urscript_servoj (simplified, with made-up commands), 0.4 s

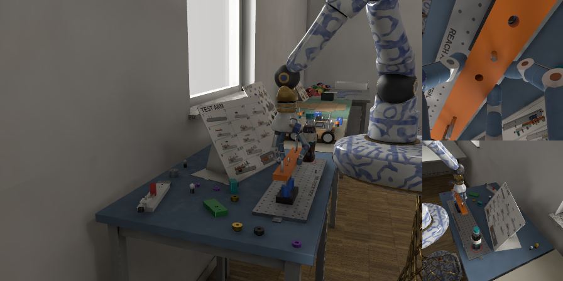R joints -70 30 -46 128 38 37 -4, 358 180 126, -2 1 -100, 100 0 -2, 36, tips 0 -39 147, 18 11 144, -15 11 144. Torso joints 582. Base. Camera 154 1239 445, 38 -89 -24, -92 -39 -2
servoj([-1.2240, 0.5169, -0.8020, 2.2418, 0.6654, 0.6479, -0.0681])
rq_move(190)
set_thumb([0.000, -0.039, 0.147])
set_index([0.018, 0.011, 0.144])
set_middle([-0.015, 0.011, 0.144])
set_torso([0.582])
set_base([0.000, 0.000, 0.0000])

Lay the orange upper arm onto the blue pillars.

servoj([-1.2071, 0.5293, -0.7819, 2.2460, 0.6841, 0.6324, -0.0846])
rq_move(218)
set_thumb([0.000, -0.015, 0.139])
set_index([0.019, -0.002, 0.142])
set_middle([-0.015, -0.004, 0.140])
